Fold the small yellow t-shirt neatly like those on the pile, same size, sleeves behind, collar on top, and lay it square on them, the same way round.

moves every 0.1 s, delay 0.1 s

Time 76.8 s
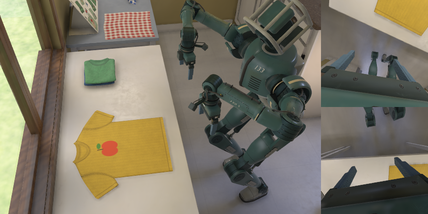C546 R537767576500600500532500405110e543724650 L554762485501600500469500595110e616719446

hold
R500498500 L500498500
R500492500e500492500 L500493500e500492500
R500485500e500484500 L500485500e500484500
R500479500e500479500 L500478500e500479500
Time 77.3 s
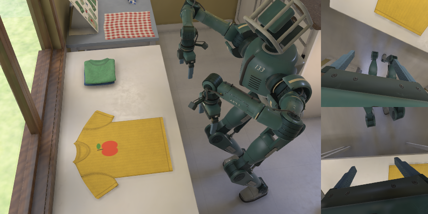C546 R537764576500600500532500405110e543723650 L554760485501600500469500595110e616718446

R500474500e500477499 L500474500e500478501
R500474500e500477499 L500474500e500478501
R500478500e500479500 L500478500e500479500
R500480500e500480500 L500480500e500479500
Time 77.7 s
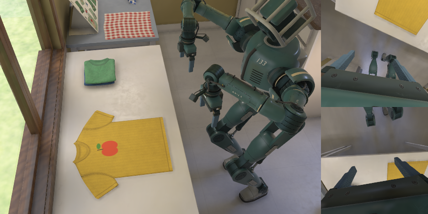C546 R537754576499600500532500405110e543714650 L554749485501600500469500595110e616709446

R500481500e500480500 L500481500e500480500
R500481500e500480500 L500481500e500480500
R500480500e500480500 L500481500e500480500
R500480500e500480500 L500480500e500480500
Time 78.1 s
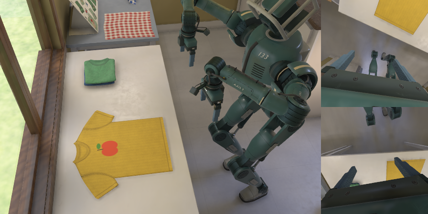C546 R537745576500600500532500405110e543705650 L554741485501600500469500595110e616700446

R500480500e500480500 L500480500e500480500
R500483500e500481500 L500482500e500481499
R500488500e499484501 L500488500e500484499
hold
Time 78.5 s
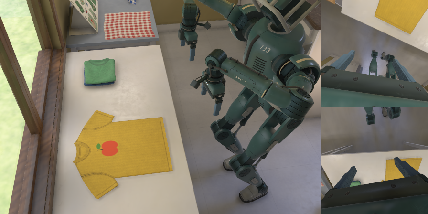C546 R537737576500600500532500405110e543696650 L554732485501600500469500595110e616691446

hold
hold
hold
hold
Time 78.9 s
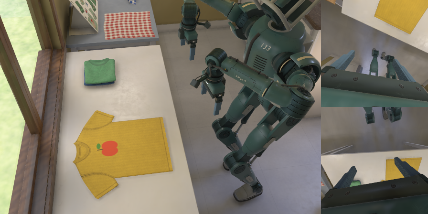C546 R537737576500600500532500405110e543695650 L554732485501600500469500595110e616689446

B501500499
B507500496
B518500489
B531500481
B542499475
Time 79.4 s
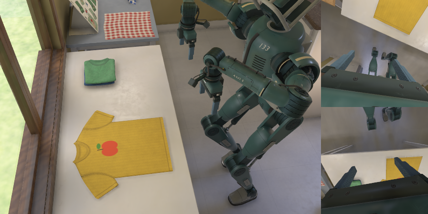C546 R534736576499600500530500405110e541695650 L550732485500600500470500595110e611689445

B551499469
B558499464
B563498461
B565498461
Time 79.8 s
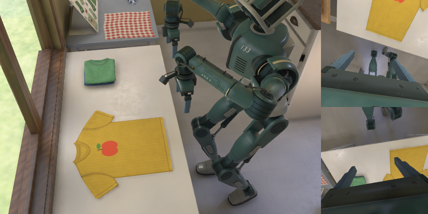C546 R515737580499600500522500402110e529695653 L523732488500600500479500598110e580689442

B565498461
B563498461
B558498464
B550499469
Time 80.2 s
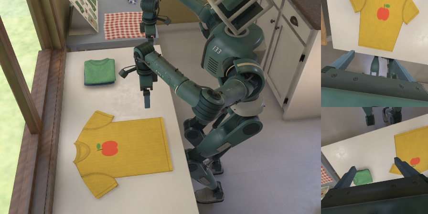C546 R490737587500600500510500401110e512695658 L487732495501600500490500600110e539689443

B541499475
B531500481
B519500488
hold
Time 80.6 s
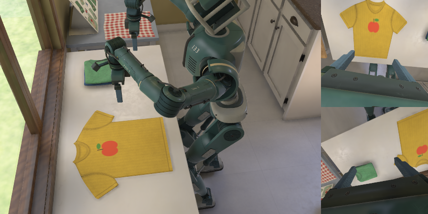C546 R473737594500600500502500400110e501695664 L462732503501600500499500600110e509689447

hold
hold
hold
hold
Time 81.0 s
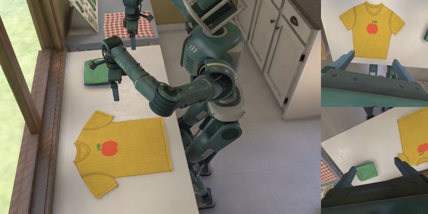C546 R473736595500600500502500400110e501695664 L462732503501600500499500600110e509689447

hold
hold
R501502498500502500500 L499502500
R502504496500505500497 L497504501
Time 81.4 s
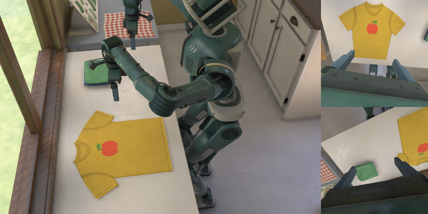C546 R473737595500600500501500400110e501695664 L462732503501600500499500600110e509689447

R503506494500508500500 L495505501
R504507493500511500497 L494506501500500501496
R505509491500514500500 L493507501500499501500
R506511488500516500500 L492509501
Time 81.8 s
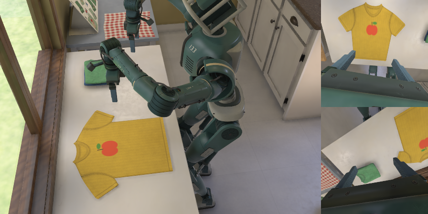C546 R474740591500600501485500401104e500695662 L459735504500600500499500600106e507690448

R506513487500517500500 L491510502
R506513487500517500495 L490511502500500501495
R506512487500518500500 L489513503500499501500
R507512487500518500497e495496492 L488514503500499501497
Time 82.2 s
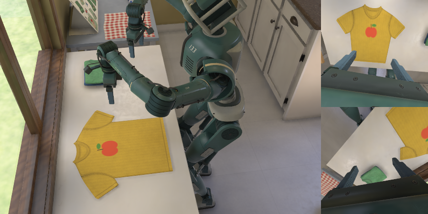C546 R477745586500600501463501407099e498695659 L455739504499600500498500600101e506692449

R506513487499517500500e496496492 L487515502500499501500
R506513487499517500497 L487517502500499501497
R507513487500518500500 L487517503500499501500
R506513487500518500497 L486517503500499502497
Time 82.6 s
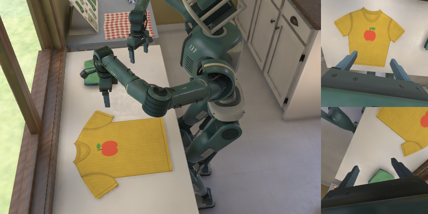C546 R480750581500600500440500420093e495693656 L450746505498600500496500600095e502694451

R506513487500517500500 L486516502
R507513487500517500497 L487517503500499501496
R507513487500517500500 L487517503e493504507
R506514487499518500497 L487517503500499501497e494504506
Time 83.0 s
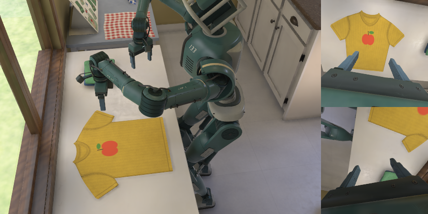C546 R483756575500600501421500438087e492693650 L444753506497600499495501600088e499697453

R506514486499518500500 L487516503500499502500e494505506
R506514486500517500497 L488517502500499502497
R507514487500517500500 L488517502
R506513487500518500500 L488517502500499501497
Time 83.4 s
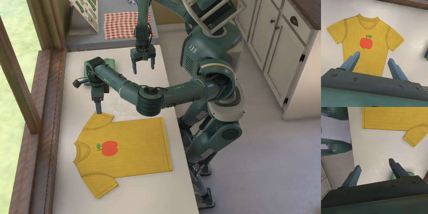C546 R486763569500600500407500464081e488694643 L438761507495600499494501600082e495700457

R506514487500518500500e494498484 L488517503
R506514486500517500495 L488517503500499501497
R506514485499517500500 L489517502
R507514486499518500500 L489517502500499502497
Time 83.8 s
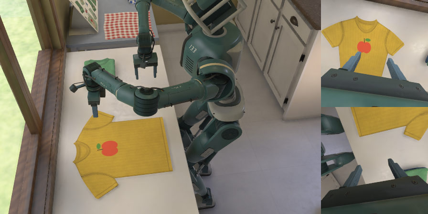C546 R488768564500600501401500486076e486694638 L434768508494600499492501600076e493703459

R507514486500518500500 L489517503
R507515486500517500495 L489517503500499501497
R506515487500517500500 L489518502500499501500
R506514486500517500500 L489517502
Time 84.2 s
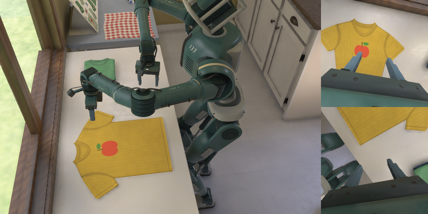C546 R491775558500600500401500512071e484696630 L429775509492600499491501600070e490707462

R506515486500517500500 L490517502500499501500
R506515486500518500495 L490517502500499502495e495506508
R506515486500518500500 L489517502
R506515486500517501500 L489517502500499501500
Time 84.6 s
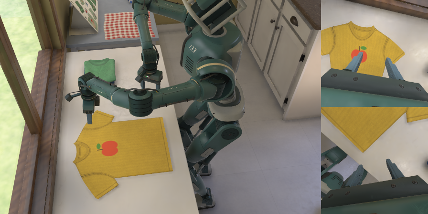C546 R494782551500600500409500541066e481699620 L424784510490600498490501599065e487712467

R507516486499517501500 L490518503500499501500
R507515486499518500496e499505480 L490517502500499501495
R506515485500518500500 L491517503500499501500
R506515485500517500497 L491517502500499501497
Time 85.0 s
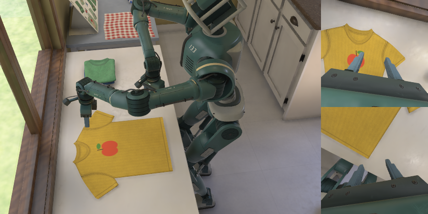C546 R497788546500600500421500561062e481701614 L420790511490599498488501599060e485716470

R507516485500517500500 L490517502
R507516486500517500500 L490517502500499501500
R506516486500517500500 L491517502500499502500
R506516486500517500496 L492516502500499502496
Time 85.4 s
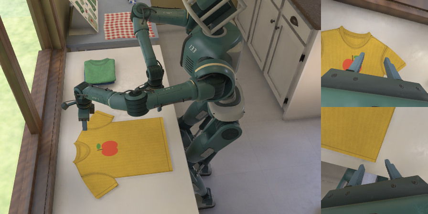C546 R500794539500600500439500579059e480704605 L416798512489599498487500599057e483721475

R506516485500518500500 L493514502
R507517485499518501497 L494513502
R507516485499517501500 L495511501500499501500
R506516486500516500500 L496510501
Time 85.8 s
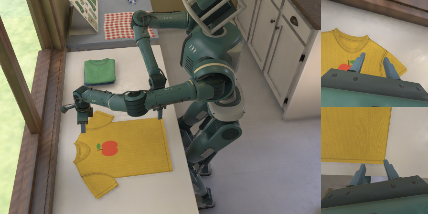C546 R503802532500600500465500594052e481711595 L413805512487599498486500599053e482726479

R505514488500514500500 L496508501e499503507
R504512490500512500500e502514490 L496507502500500501497e498503507
R503508492500509500500e501515496 L497505501e498503505
R503506495500506500497e500514499 L498505500e500503503
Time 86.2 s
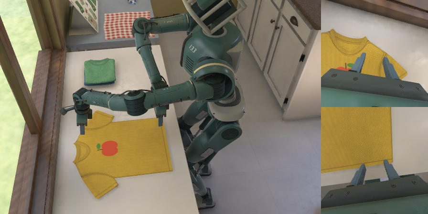C546 R505807528500600500482500598052e482717590 L411808513486599498485500599050e482728482

R502503497500503500497
hold
R500500500 L500500500
hold
hold
